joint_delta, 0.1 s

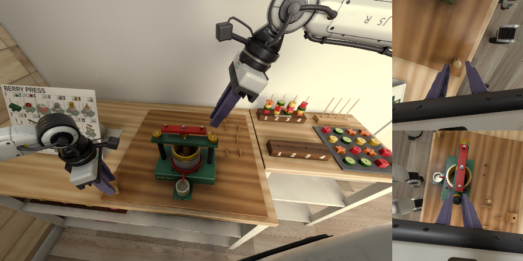R joints 118 53 -101 112 -65 74 -13, 437 -146 286, 12 35 -93, 94 -33 0, 21. L joints 90 48 -103 109 -94 78 -19, 426 211 76, 0 0 -100, -99 -16 0, 39. Torso joints 378. Base. Head -14 45. Camera 148 -20 550, 69 -17 -71, -24 -97 0

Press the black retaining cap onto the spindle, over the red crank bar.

R488416512455496481537489 L498501499499497498505500 B500500500 E501500
